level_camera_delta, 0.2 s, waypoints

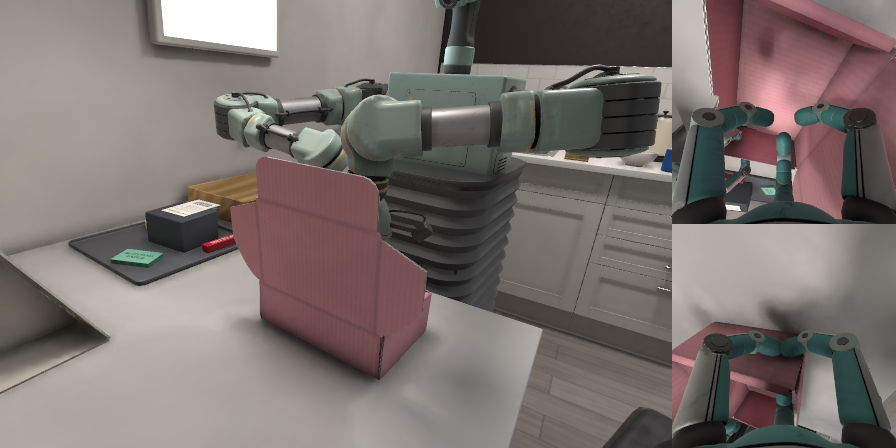R -34 353 676, -10 94 -31, 92 21 33, 7, tips 0 -11 129, 7 1 127, -13 8 132. L 36 293 547, -8 99 8, 20 10 -97, 25, tips 0 21 133, 18 -10 132, -17 -10 132. Base. Camera 381, 2 34 94, 100 -5 0

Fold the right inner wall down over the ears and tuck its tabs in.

R500501500500500500493t500511492i487498490m521486480 L482484510505481503485t500493496i491505494m510506494 B500500500
